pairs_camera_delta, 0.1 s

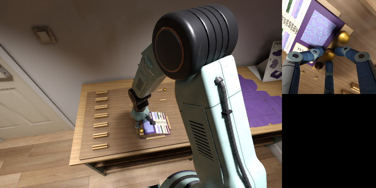R -6 156 742, 0 62 78, -97 18 -14, 27, tips 0 -21 146, 19 11 146, -18 11 146. Base. Head -9 52. Camera 765, 0 -62 -78

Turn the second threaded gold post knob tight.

position x=+0 y=+1 z=+1 rotation rx=+0.0 ry=-17.8 rz=-21.6 grip=+1 thumb thumb_x=+0 thumb_y=+0 thumb_z=+0 index index_x=+0 index_y=-1 index_z=+0 middle middle_x=+0 middle_y=+0 middle_z=+0 | base forward=+0 left=+0 turn_left=+0.0
